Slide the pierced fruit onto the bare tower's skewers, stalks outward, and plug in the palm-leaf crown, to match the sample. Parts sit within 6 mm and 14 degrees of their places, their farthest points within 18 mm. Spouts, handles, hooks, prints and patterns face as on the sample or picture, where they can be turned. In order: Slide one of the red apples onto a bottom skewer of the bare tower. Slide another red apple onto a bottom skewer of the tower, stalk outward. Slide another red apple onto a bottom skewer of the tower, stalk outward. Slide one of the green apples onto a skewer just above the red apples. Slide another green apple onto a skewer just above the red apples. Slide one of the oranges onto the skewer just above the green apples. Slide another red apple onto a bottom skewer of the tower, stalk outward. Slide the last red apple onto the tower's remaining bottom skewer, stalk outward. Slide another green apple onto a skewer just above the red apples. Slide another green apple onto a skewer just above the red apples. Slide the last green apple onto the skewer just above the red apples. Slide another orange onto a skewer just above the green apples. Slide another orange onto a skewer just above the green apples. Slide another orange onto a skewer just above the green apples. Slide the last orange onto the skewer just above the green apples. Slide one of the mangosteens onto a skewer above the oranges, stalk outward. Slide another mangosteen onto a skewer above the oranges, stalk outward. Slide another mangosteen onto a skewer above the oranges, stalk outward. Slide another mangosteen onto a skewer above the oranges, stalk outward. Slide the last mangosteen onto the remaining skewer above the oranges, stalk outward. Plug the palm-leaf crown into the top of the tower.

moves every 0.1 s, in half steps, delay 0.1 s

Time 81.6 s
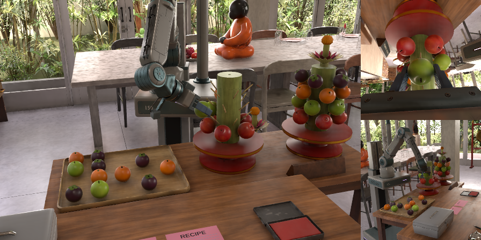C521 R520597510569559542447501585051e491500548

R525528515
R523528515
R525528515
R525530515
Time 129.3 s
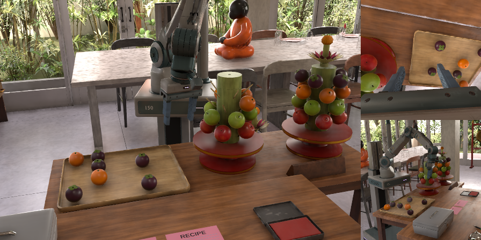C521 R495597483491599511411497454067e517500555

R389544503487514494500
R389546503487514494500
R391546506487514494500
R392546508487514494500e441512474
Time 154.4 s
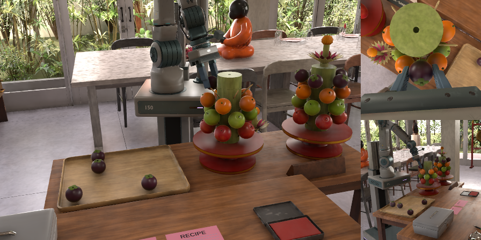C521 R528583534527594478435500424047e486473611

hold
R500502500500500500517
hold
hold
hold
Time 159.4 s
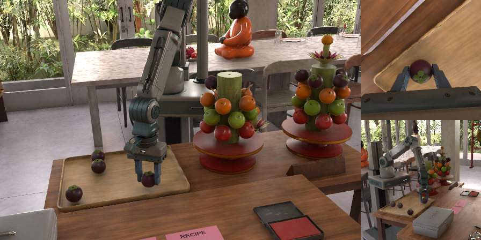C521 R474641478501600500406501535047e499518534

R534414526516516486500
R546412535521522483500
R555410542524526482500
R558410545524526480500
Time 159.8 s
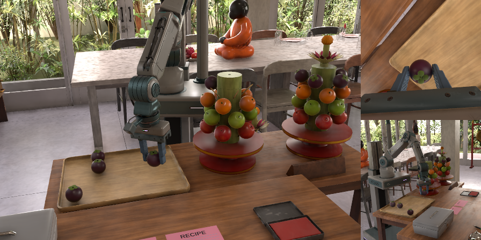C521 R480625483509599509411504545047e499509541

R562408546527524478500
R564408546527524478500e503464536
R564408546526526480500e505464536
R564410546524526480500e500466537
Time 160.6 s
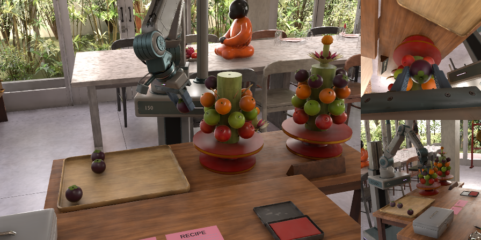C521 R504590500541586531432506573047e499494556

R560434539524522482500
R550452530519518482500
R530474519511512489500
R511490507
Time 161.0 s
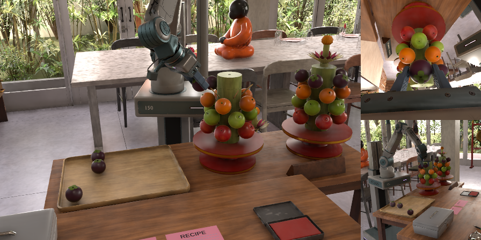C521 R516576508556574537445501583047e498489563

hold
hold
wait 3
R500502500
hold
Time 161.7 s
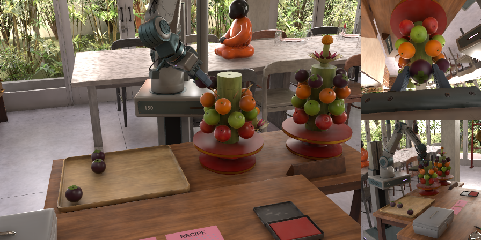C521 R519574510560571537448500585047e498488564

R500500500
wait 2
R509508505500500500506
R518518511
R525526515502500499500
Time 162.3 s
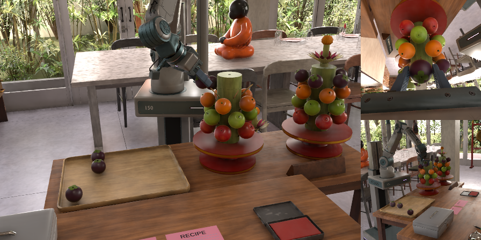C521 R519574510560571537448500585047e498488564

R525526515
R523526515500500500500
R523528515
R525528515
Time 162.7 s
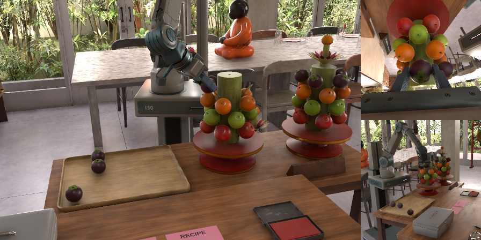C521 R524579513561570537448500586047e500488564

R522526512
R511512507
R500502500
R500500500
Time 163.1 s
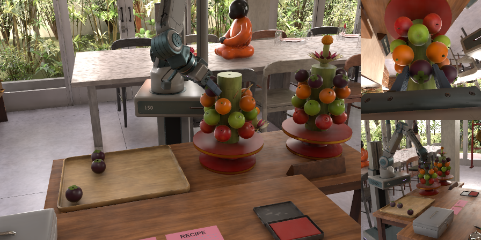C521 R527582515561570537448500586047e501489564

hold
hold
R500500500500500500517
hold
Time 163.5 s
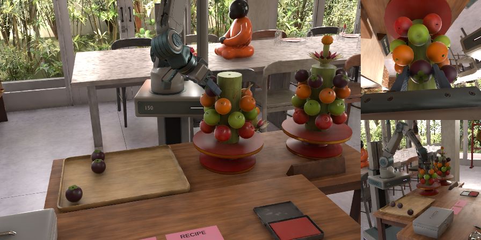C521 R527582515561570537448500585047e501489564

hold
hold
R493492496
R480476488
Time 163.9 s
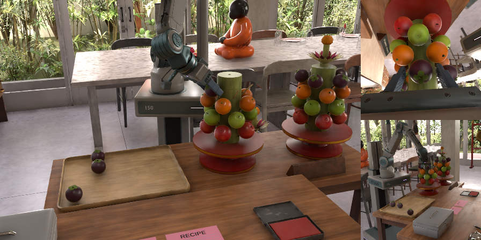C521 R527582515560570537448499585064e501489564

R457472482497498503500
R434482482491496510500
R417504486485494517500e492494506
R407524491479490523500
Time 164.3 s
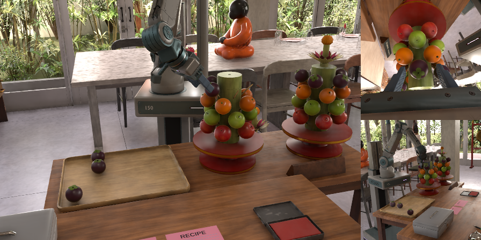C521 R517578511557574535447501584064e498488564

R404542497476490529500
R401550498476490529500
R399552500476490529500
R399554498474488528500
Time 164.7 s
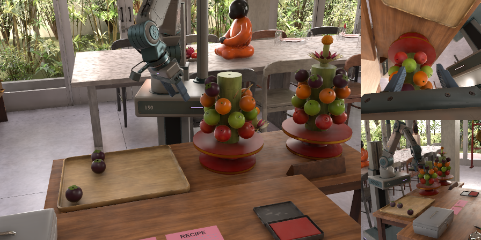C521 R497587510540588525441504580064e497486566

R400554496473488530500
R398556495473488530500
R398558495474488528500
R396558495474488528500
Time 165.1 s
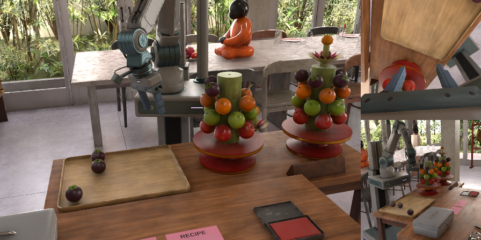C521 R477598509520598510433506574064e494486567

R396558493474490528500e488510484
R395558490474490528500e481512478
R397560491474488526500e470514473
R395558490474488526500
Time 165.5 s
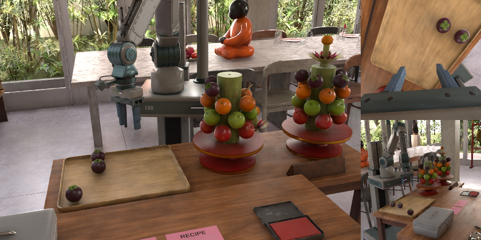C521 R455610507501600493426505568064e491488564

R399560489474488526500
R404560488474490526500
R418560490477490525500
R438558492480492521500
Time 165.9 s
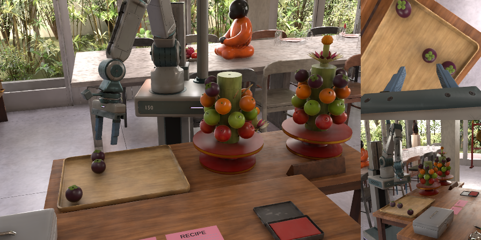C521 R435622506484596475421503561064e478491558

R464542494486494515500
R485520496492496508500
hold
hold
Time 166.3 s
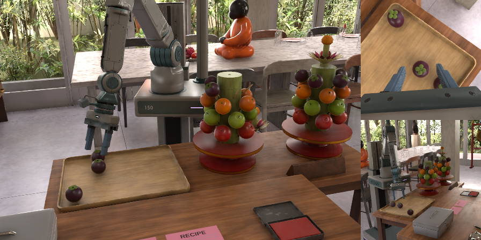C521 R428629505477591467418500557064e459495558

hold
R501526498
R501552498501502498500
R501566498
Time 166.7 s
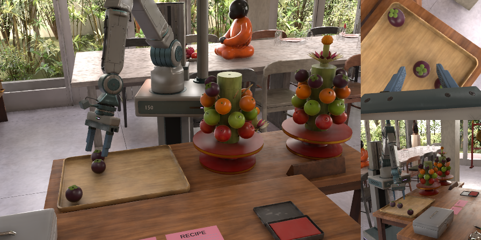C521 R429632505477591467418500558064e458496558

R501560498
R502548501
R500538500
R500520500
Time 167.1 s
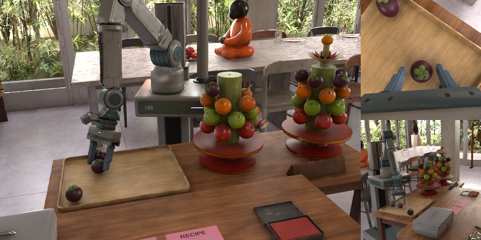C521 R429644504477592467419501558064e449505552

hold
hold
hold
hold
R500500500500500500477
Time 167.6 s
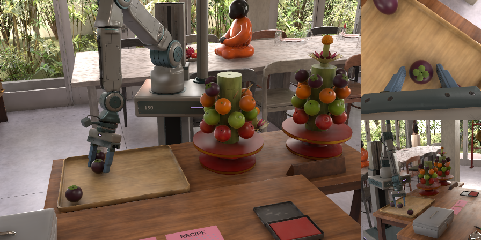C521 R429645504477592467419501558064e447507551

hold
hold
hold
R500488500
R500468500
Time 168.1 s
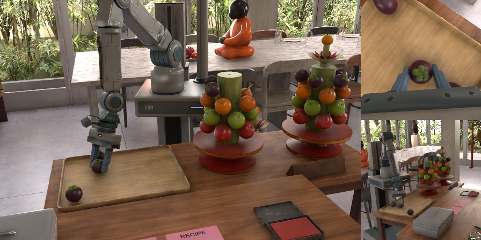C521 R429645504477592467419501558046e447507551

R511444499501498498500
R528430495503492495500
R552428491506484491500
R578430488509478488500
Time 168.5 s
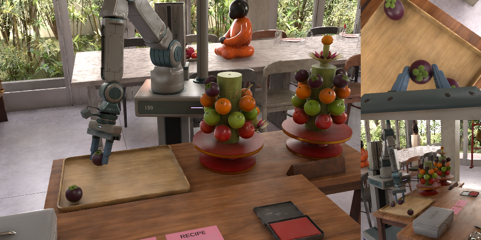C521 R431636504480592467417502556046e455500555

R597434487512474487500
R606436485514472487500e612466516
R607440487515472490500
R607442487515472490500
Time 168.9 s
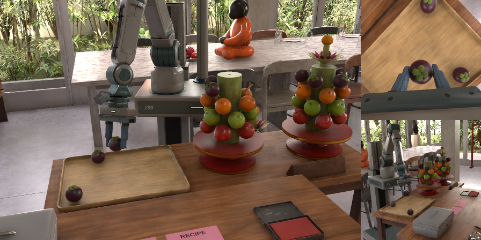C521 R449622501493596472409505541046e475491559

R606444489517472492500
R605442489519474493500
R605444489518474495500
R604444491518476495500
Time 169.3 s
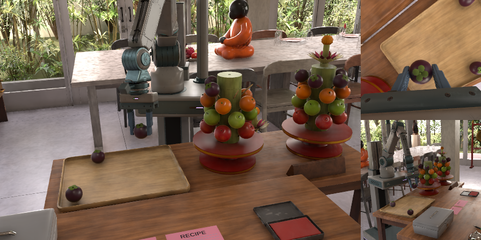C521 R471611499503598483403507524046e490487565

R604444491519476497500
R605442489521476497500
R605444489521474497500
R604446491521474497500
